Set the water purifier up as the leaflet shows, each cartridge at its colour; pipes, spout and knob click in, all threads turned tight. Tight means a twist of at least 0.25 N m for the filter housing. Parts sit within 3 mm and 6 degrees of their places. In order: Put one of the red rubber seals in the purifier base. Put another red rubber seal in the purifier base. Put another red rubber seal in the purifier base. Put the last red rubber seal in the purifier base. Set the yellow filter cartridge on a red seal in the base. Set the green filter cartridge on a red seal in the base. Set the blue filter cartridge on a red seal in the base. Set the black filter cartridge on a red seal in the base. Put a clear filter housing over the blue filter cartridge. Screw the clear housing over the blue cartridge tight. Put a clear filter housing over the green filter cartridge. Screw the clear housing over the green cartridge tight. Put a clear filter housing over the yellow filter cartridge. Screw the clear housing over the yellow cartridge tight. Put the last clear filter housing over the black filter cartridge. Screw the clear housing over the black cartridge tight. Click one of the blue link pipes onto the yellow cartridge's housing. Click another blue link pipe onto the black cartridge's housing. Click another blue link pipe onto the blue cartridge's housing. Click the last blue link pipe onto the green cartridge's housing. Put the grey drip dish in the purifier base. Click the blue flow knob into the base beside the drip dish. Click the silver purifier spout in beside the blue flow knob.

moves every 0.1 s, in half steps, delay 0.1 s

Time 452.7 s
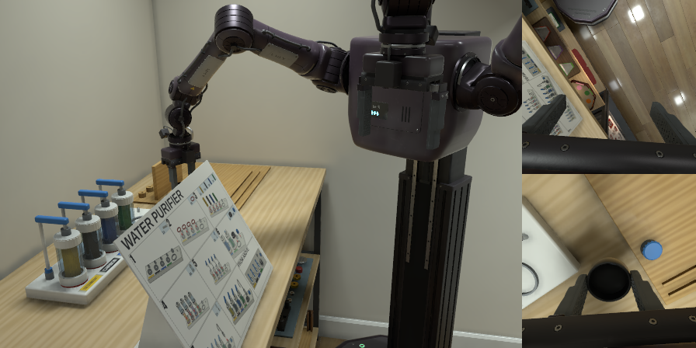C519 R435624590500600500572500569055e485509554 L552549435500600500568500427110e626478457

R440496418499532502500
R438502421501532502500
R441510424500532500500e484542496
R451520435498526501500e483558491
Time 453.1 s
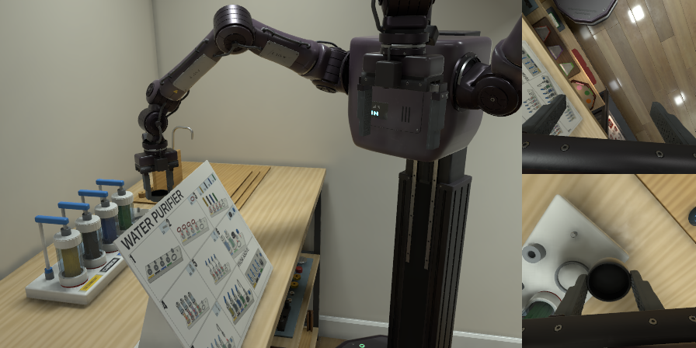C519 R421625572500600500587500549055e483513555 L552549435500600500568500427110e626477457

R466528450498520501500e485560492
R483530472501512502500e488548495
R495524491501504502500e491534499
R502512499
